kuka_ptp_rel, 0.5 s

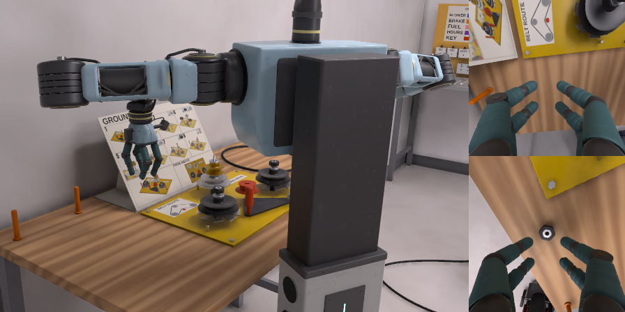R joints 73 80 -102 109 78 -64 25, 388 -381 65, 0 1 -100, 99 12 0, 40, tips 18 -28 131, 19 28 131, -19 28 131, -19 -28 131. L joints 90 85 -103 133 -99 81 -108, 341 300 166, 0 0 -100, -92 -39 0, 28, tips 19 22 131, 19 -22 131, -19 -22 131, -19 21 131. Torso joints 780. Base. Camera -892 616 608, 86 -41 -30, -42 -91 2

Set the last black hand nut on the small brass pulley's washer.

R: PTP_REL {A1 -0.86, A2 -1.89, A3 -0.41, A4 -1.75, A5 -0.56, A6 0.68, A7 -7.71}
R: GRIP(39.9)
L: GRIP(28.2)
